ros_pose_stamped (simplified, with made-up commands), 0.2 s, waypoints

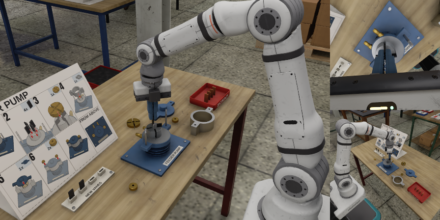R 528 -79 135, 0 0 -100, -77 -64 0, 3. Camera 113 694 725, 36 -76 -55, -90 -44 0
pose: {position: {x: 0.5278, y: -0.0788, z: 0.1349}, orientation: {x: 0.906, y: -0.423, z: 0.000, w: 0.001}}
gripper: {position: 0.0027}

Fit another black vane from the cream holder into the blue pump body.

pose: {position: {x: 0.5279, y: -0.0788, z: 0.1187}, orientation: {x: 0.906, y: -0.423, z: 0.000, w: 0.001}}
gripper: {position: 0.0000}
